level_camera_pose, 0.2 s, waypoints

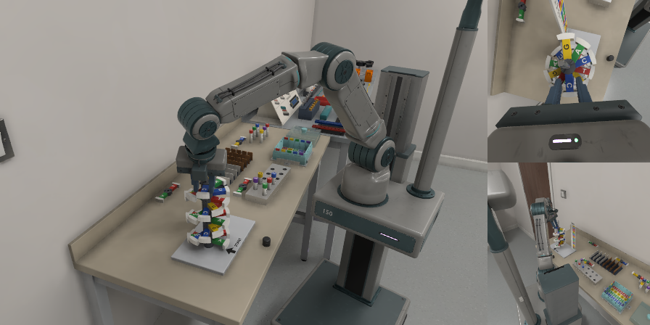R -91 466 766, -2 94 34, 100 4 -6, 28. Base. Camera 1491, 1 46 89, 100 -2 0
R477616441498594534600504494028 B500500500

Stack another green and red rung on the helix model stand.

R478610440498594534600504496028
